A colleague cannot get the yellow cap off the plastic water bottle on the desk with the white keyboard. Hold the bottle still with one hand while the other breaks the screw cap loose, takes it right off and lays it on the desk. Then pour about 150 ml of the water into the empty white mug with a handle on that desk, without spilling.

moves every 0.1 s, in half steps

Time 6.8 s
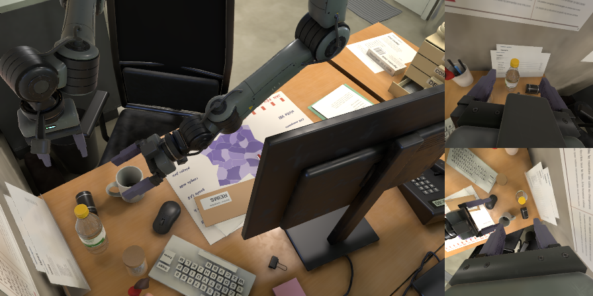C551 R430653364500600500409500459060e429609448 L449687374418541460457500590094e564616433

B525485509
B520488508
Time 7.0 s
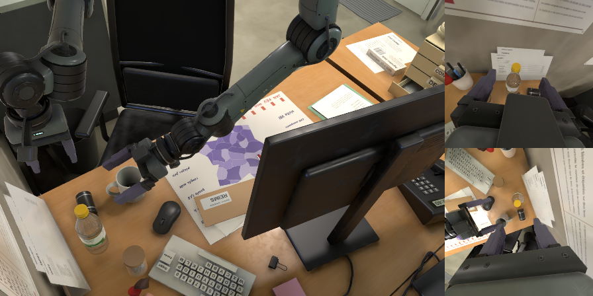C551 R426653361500600500409500458060e423609444 L445687370418541459456500590094e558616431

B514492505
B509495503
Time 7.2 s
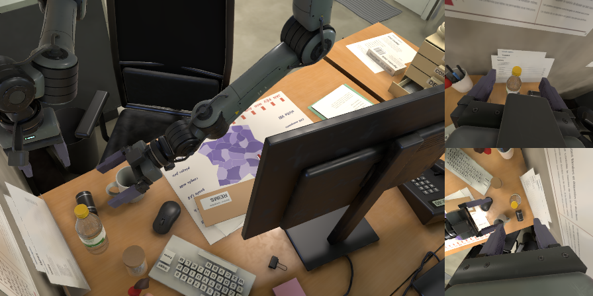C551 R424653359500600500409500457060e420609442 L443687369419541459455500589094e555616429

hold
hold
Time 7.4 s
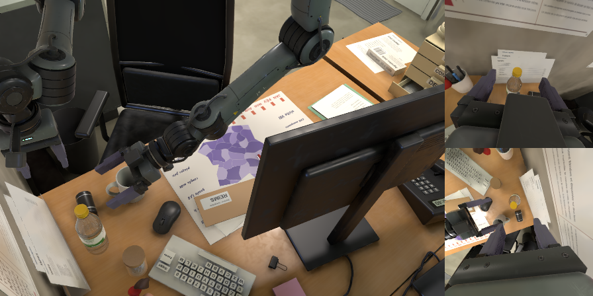C551 R423653358500600500410500457060e419609441 L443687368419541459455500589094e554616429

hold
hold
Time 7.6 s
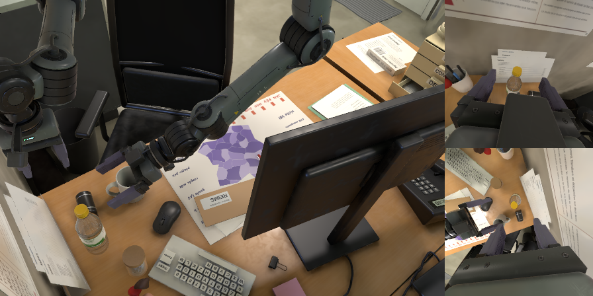C551 R424653358500600500410500457060e419609441 L443687368419541459455500589094e554616429

hold
R500502500 L500502500
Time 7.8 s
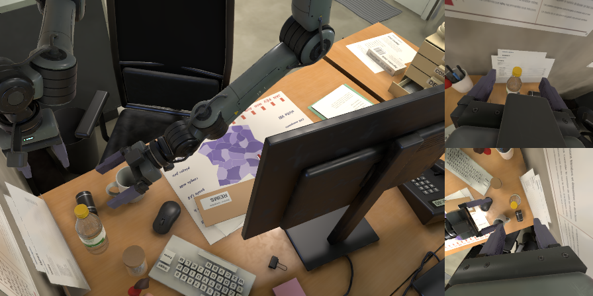C551 R423653358500600500410500457060e419609441 L443687368419541459455500589094e554616429

R500512500e500512500 L500512500e500512500
R500528500e500528500 L500526500e500528500
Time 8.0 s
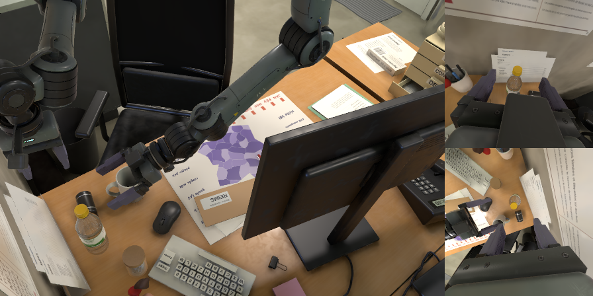C551 R423655358500600500410500457060e420610441 L443689368419541459455500589094e554617429

R501540501e500540500 L500540500e500540500
R500548500e506544500 L500550500e496542498
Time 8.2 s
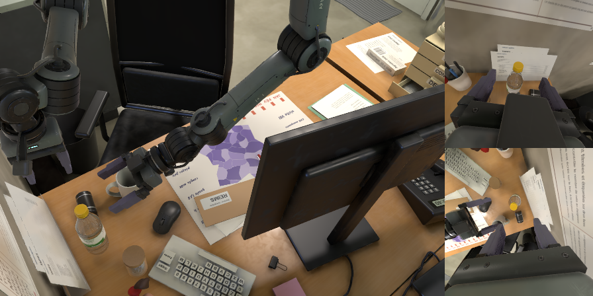C551 R424660358500600500410500457060e420614441 L443694368419541459455500589094e554621429

R500552500e507542502 L500552500e494542497
R500544500e503540500 L500544500e499540499
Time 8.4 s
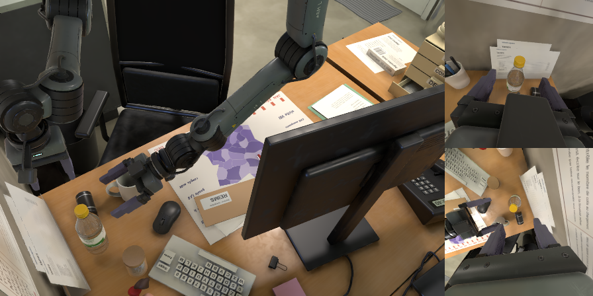C551 R424666359500600500410500457060e421619441 L443700368419541459455500589094e553626429

R500538500e500540500 L500538500e500540500
R499538499e499540501 L500538500e501540501
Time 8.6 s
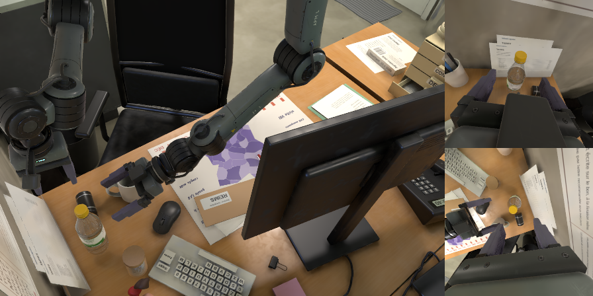C551 R424670358500600500410500457060e421623441 L443704368419541459455500589094e553631429

R500540500e500540500 L500540500e500540500
R500538500e499540499 L500538500e500540500
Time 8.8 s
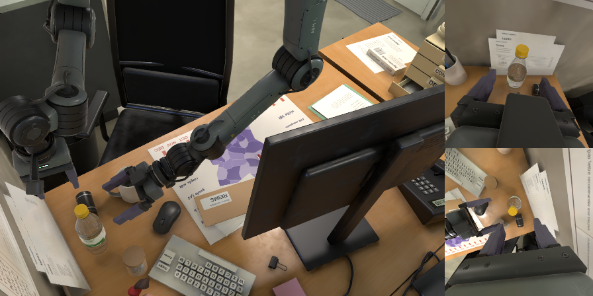C551 R424675358500600500410500457060e421628441 L443709368419541459455500589094e553635429

R500538500e499540499 L500538500e500540500
R500540500e500540500 L500540500e500540500
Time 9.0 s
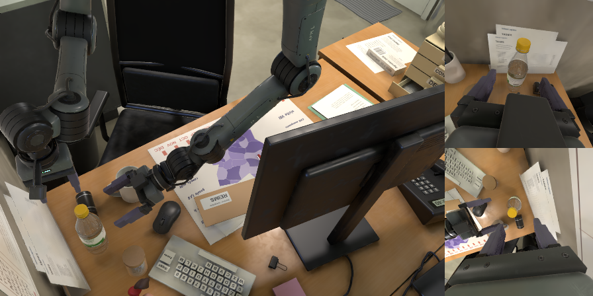C551 R424679358500600500410500457060e421632441 L443713368419541459455500589094e553640429

R500536500e497540500 L500536500e503540500
R500524500e490534498 L500524500e507536505
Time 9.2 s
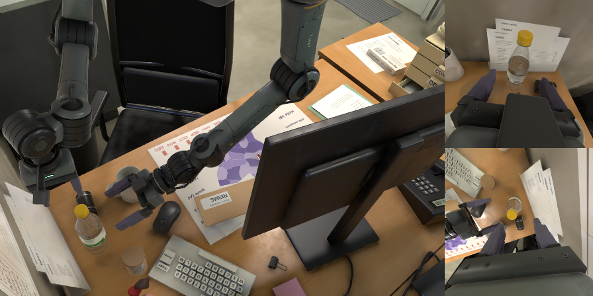C551 R424683358500600500410500457060e420637441 L443717368419541459455500589094e554644429

hold
hold
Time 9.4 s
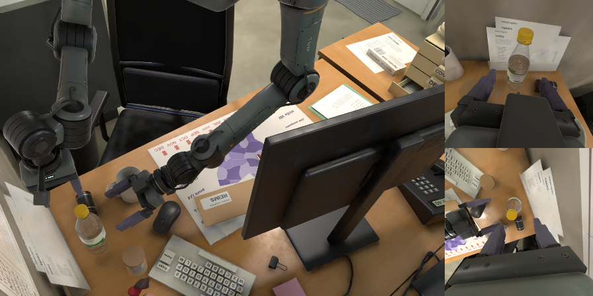C551 R424683358500600500410500457060e419639441 L443717368419541459455500589094e554647429

hold
hold
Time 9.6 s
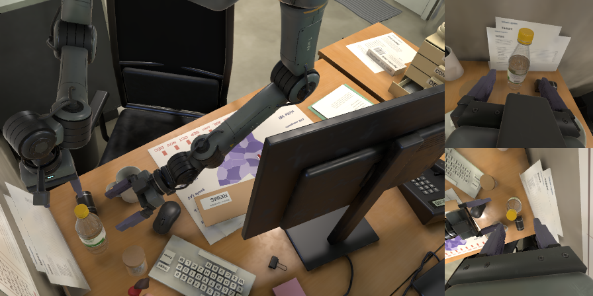C551 R424683358500600500410500457060e419639441 L443717368419541459455500589094e554646429

hold
hold
Re507506507
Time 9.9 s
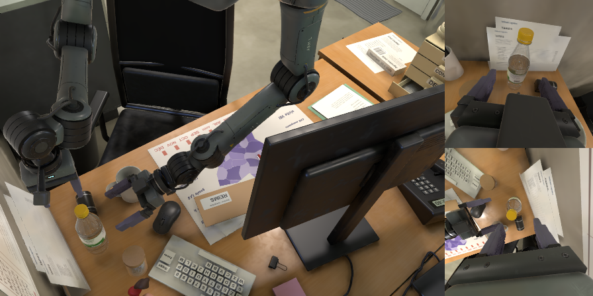C551 R424683358500600500410500457060e419639441 L443717368419541459455500589094e554646429

hold
Re512508513
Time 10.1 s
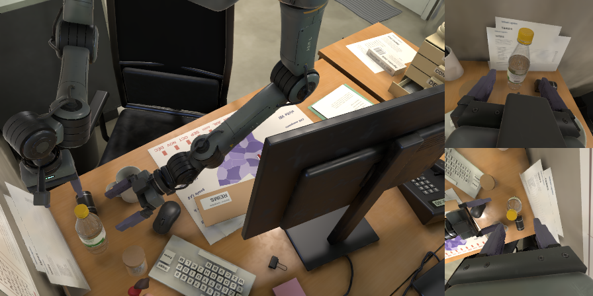C551 R424683359500600500410500457060e420639442 L443717368419541459455500589094e554646429

hold
R504512502500504500500e516510515 L490510495
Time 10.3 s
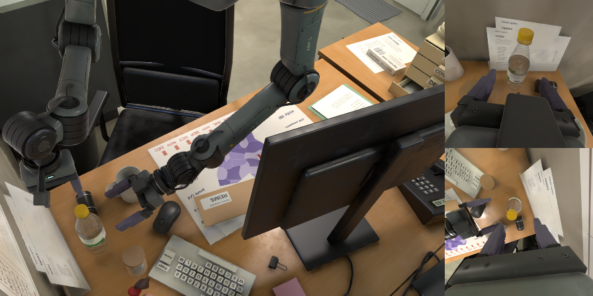C551 R424683359500600500410500457060e421640443 L443717368419541459455500589094e554646429

R510528505500510500500e523510517 L475526488500498500500
R517548509500516500500 L456540476500496500500
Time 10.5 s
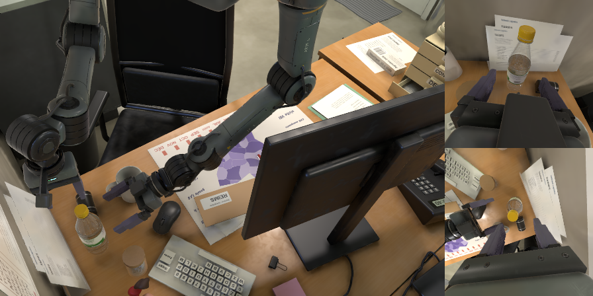C551 R425686359500600500408500461060e424641445 L441720367419541458454500589094e550647428

R521566508500522500500 L439550466500496500500
R520566506500522500500 L435546462
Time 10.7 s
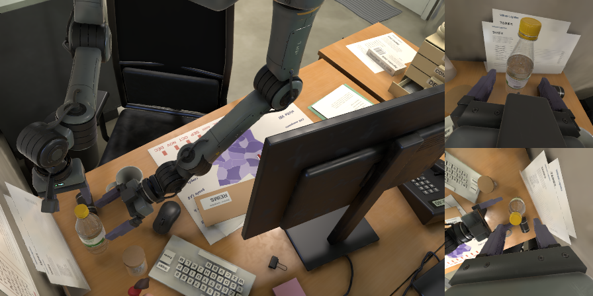C551 R427693360500600500405500468060e428642446 L434725364419540457453500588094e541648423

R510552505499514501500 L446534468
R503536503499508501500 L463522480501500499500
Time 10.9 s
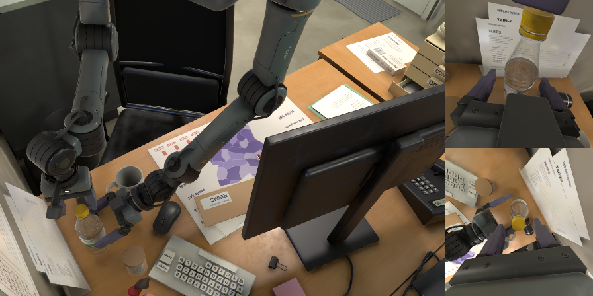C551 R428699360500600500403500474060e431642447 L427729360419540457453500588094e532648417

R501522501500504500500 L476514489
R500512500 L489508494
